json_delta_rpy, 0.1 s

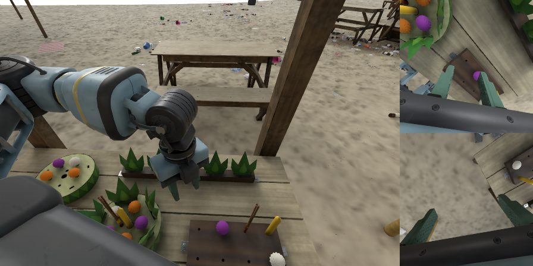R 325 -327 336, 0 0 -100, 0 100 0, 110. L 343 148 190, -5 -8 -100, 83 -56 0, 44. Base. Head 23 42. Camera 153 32 569, 68 29 -67, 39 -92 0

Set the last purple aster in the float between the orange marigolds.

{"left": {"position": {"x": 0.5, "y": -22.6, "z": -10.5}, "rotation": {"roll": 0.0, "pitch": 0.0, "yaw": 3.0}}}
